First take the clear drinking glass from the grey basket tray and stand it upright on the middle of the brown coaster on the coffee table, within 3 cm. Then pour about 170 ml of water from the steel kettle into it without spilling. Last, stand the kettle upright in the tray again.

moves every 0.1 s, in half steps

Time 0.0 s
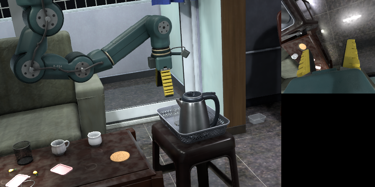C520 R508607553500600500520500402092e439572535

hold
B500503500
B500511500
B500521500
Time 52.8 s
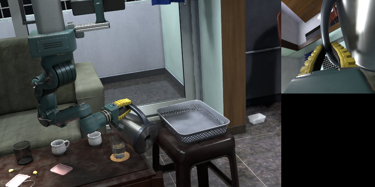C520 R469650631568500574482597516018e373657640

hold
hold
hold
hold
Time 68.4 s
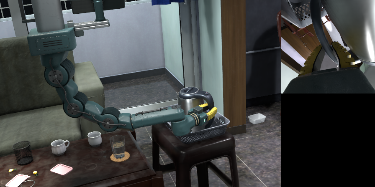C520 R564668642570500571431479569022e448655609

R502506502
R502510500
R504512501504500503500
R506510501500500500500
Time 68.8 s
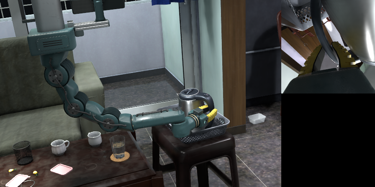C520 R564671642570500571431479569022e449655609

R502510500495500495500
R498508500491500491500
R496506501489498488500
R498506502489498488500
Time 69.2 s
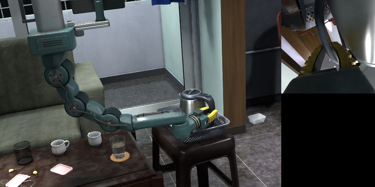C520 R565672642571500571430489570020e449655609

R500504502491500491500
R500502500495500493500
hold
hold
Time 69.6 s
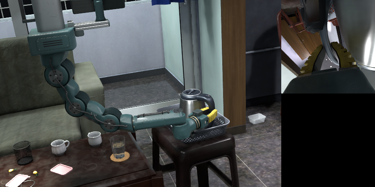C520 R565673642571499571429496570018e450656609

R500496500505500505500
hold
hold
hold
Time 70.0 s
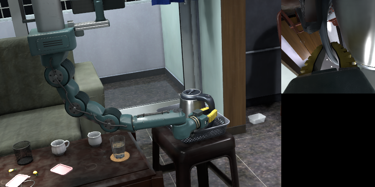C520 R565673642571500571429495571018e449656609

R500496500505500505500
hold
hold
hold
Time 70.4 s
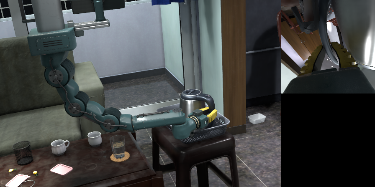C520 R565673642571500570430493571018e449656609

R500496500505500505500
hold
hold
hold
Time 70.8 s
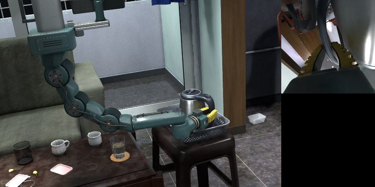C520 R564673642571500570430492571018e449656609

hold
R502500500498500498530
hold
hold
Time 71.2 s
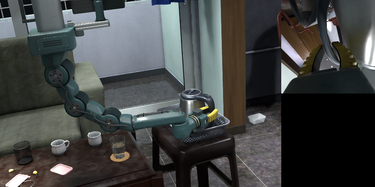C520 R565672642571500570430494571032e449656609

hold
hold
hold
hold
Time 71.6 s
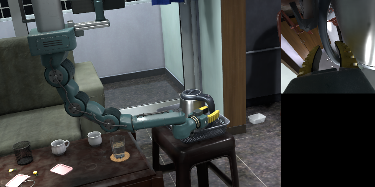C520 R565672642571500570430493571044e449656609

hold
R489504492
R478506481
R462504465
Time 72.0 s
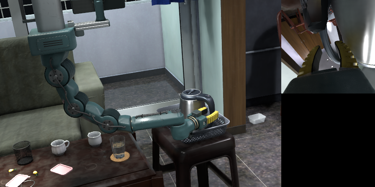C520 R562673640571500570430493571044e447657608

R454496453500500500519
R446484448
R445472444500498500540
R445464444
